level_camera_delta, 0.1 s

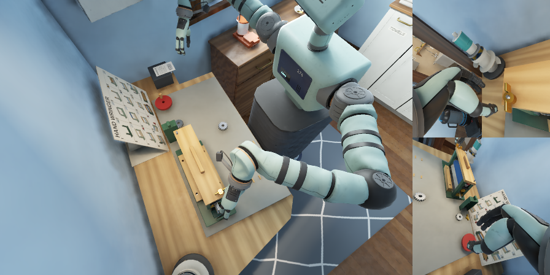R -122 560 716, 0 100 0, -42 0 -91, 35, tips 13 15 104, 18 63 106, 3 63 105. L 30 654 94, -1 100 0, 37 0 93, 41, tips 15 -12 105, 18 -66 105, 4 -66 105. Base. Camera 875, -5 89 45, 100 6 0

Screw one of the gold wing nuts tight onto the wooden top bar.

R500500500500500500501t500500500i500500500m500500500 L501503532500484500494t497495500i500505500m500505500
